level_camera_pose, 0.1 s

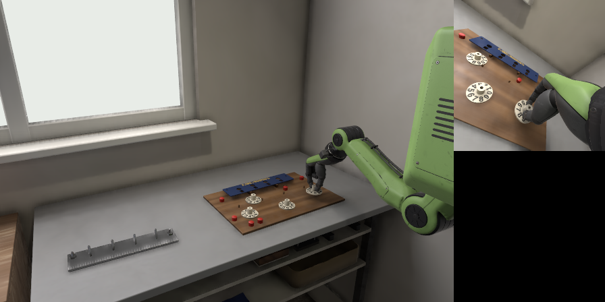R 284 485 986, 0 100 0, -42 0 91, 3, tips 15 35 124, 16 62 125, 6 44 70, -10 40 61. Base. Camera 538, 0 34 94, 100 1 0
R571621496500600500458500591003t500500500i500500500m500500500r500500500 B500500500

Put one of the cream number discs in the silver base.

R567616502500600500457500590000t500505499i500495499m500500498r500501499
